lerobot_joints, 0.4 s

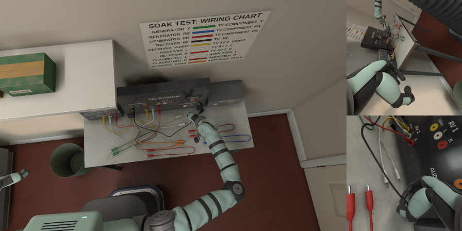R joints 27 75 -28 91 92 -47 -14, 532 -435 35, 12 -17 -98, 81 58 0, 0, tips 14 31 91, 16 43 91, 6 37 55. L joints 27 128 -61 129 11 23 20, 346 401 125, 39 12 -91, -30 95 0, 8, tips 15 -24 91, 15 -54 92, 6 -36 62. Torso joints 200. Base. Camera 228 -286 1218, 28 -3 -96, -12 -99 0
{"right_j1.pos": 27.4, "right_j2.pos": 75.4, "right_j3.pos": -28.4, "right_j4.pos": 90.6, "right_j5.pos": 92.3, "right_j6.pos": -46.6, "right_j7.pos": -14.4, "right_grip.pos": 0, "right_thumb_x.pos": 14.4, "right_thumb_y.pos": 31.5, "right_thumb_z.pos": 90.6, "right_index_x.pos": 16.4, "right_index_y.pos": 43.5, "right_index_z.pos": 91.3, "right_middle_x.pos": 5.6, "right_middle_y.pos": 36.5, "right_middle_z.pos": 55.3, "left_j1.pos": 26.6, "left_j2.pos": 127.7, "left_j3.pos": -61.0, "left_j4.pos": 128.9, "left_j5.pos": 11.1, "left_j6.pos": 22.7, "left_j7.pos": 20.2, "left_grip.pos": 11, "left_thumb_x.pos": 14.8, "left_thumb_y.pos": -24.1, "left_thumb_z.pos": 90.6, "left_index_x.pos": 14.5, "left_index_y.pos": -54.3, "left_index_z.pos": 91.7, "left_middle_x.pos": 5.5, "left_middle_y.pos": -36.1, "left_middle_z.pos": 61.9, "t1.pos": 200.2, "forward.pos": 0.0, "left.pos": 0.0, "turn_left.pos": 0.0}

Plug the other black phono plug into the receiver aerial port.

{"right_j1.pos": 22.7, "right_j2.pos": 78.7, "right_j3.pos": -27.5, "right_j4.pos": 93.8, "right_j5.pos": 82.9, "right_j6.pos": -42.8, "right_j7.pos": 0.1, "right_grip.pos": 0, "right_thumb_x.pos": 15.4, "right_thumb_y.pos": 34.5, "right_thumb_z.pos": 89.6, "right_index_x.pos": 16.4, "right_index_y.pos": 41.5, "right_index_z.pos": 90.3, "right_middle_x.pos": 5.6, "right_middle_y.pos": 37.3, "right_middle_z.pos": 55.5, "left_j1.pos": 26.5, "left_j2.pos": 127.7, "left_j3.pos": -60.9, "left_j4.pos": 128.9, "left_j5.pos": 11.1, "left_j6.pos": 22.7, "left_j7.pos": 20.2, "left_grip.pos": 11, "left_thumb_x.pos": 14.6, "left_thumb_y.pos": -24.6, "left_thumb_z.pos": 91.0, "left_index_x.pos": 14.5, "left_index_y.pos": -53.5, "left_index_z.pos": 91.7, "left_middle_x.pos": 5.5, "left_middle_y.pos": -36.2, "left_middle_z.pos": 61.5, "t1.pos": 200.2, "forward.pos": 0.0, "left.pos": 0.0, "turn_left.pos": 0.0}
